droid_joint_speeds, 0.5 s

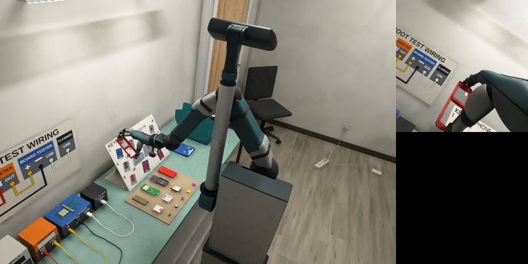R joints -97 29 120 -44 11, -33 626 363, -19 61 -77, 6 79 61, 96, tips 15 -18 121, 21 110 122, 4 111 123. Torso joints 790. Base. Camera -832 -76 1150, 77 33 -55, 45 -89 9

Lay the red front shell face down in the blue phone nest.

[0.00, 0.00, 0.00, 0.00, 0.00, 0.00, 0.000, 0.000, 0.000, 0.000, 0.000, 0.000, 0.000, 0.000, 0.000, 0.000, 0.045, 0.000, 0.053]
